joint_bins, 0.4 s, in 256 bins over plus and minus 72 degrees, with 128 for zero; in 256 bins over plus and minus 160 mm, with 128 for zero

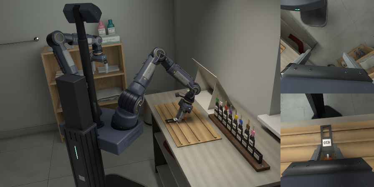R joints -7 58 -64 95 38 75 -18, 350 -361 27, -35 36 -87, 71 70 0, 39. L joints -2 0 2 107 -21 75 10, 357 266 272, 0 0 -100, 0 100 0, 110. Torso joints 506. Base. Camera -1050 -1055 955, 74 52 -43, 54 -84 -8

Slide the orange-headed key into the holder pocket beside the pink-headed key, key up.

124 123 124 130 125 129 129 1 128 128 128 128 128 128 128 255 128 128 128 128
